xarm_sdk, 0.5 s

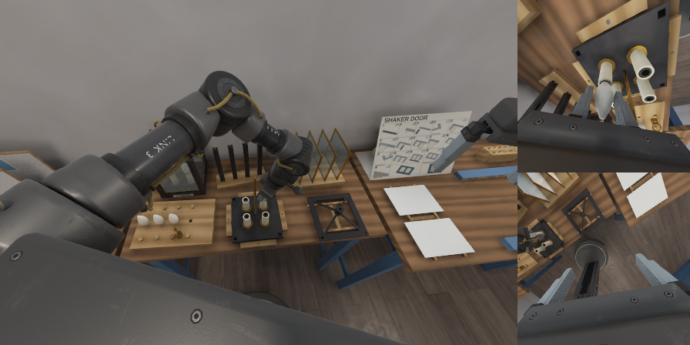R 427 -309 506, 0 0 -100, 0 -100 0, 110. L 511 96 129, 9 32 -94, -96 29 1, 37. Base. Head 14 52. Camera 122 18 773, 60 15 -79, 25 -97 0
right.set_servo_cartesian([427.0, -308.6, 506.4, -180.0, 0.0, 0.0])
right.set_gripper_position(850)
left.set_servo_cartesian([510.6, 96.4, 129.4, 179.5, 19.5, -107.1])
left.set_gripper_position(288)
base.move(0.0, 0.0, 0.0)
head.move(14.3, 52.0)

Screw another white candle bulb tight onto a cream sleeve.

right.set_servo_cartesian([427.6, -308.6, 506.1, -180.0, 0.0, 0.0])
left.set_servo_cartesian([511.3, 96.0, 148.8, 179.5, 19.5, -107.5])
left.set_gripper_position(351)
base.move(-0.1, 0.0, 0.0)
